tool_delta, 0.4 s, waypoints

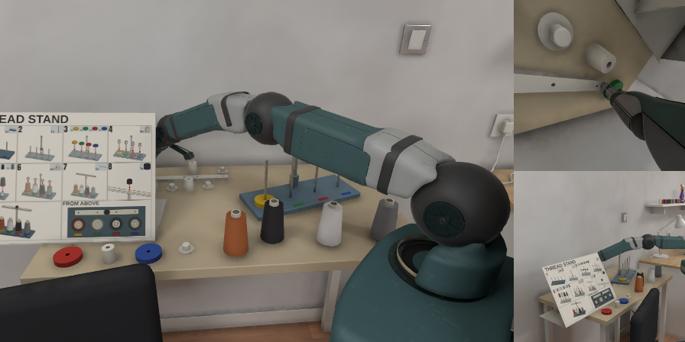R -319 460 1047, -12 33 93, -82 50 -29, 30, tips 56 104 74, 24 144 96, 4 153 102. Base. Camera 1309, 1 44 90, 100 -3 0

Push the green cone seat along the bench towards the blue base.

R514473500500499498501t500500500i505500500m500500500 B500500500
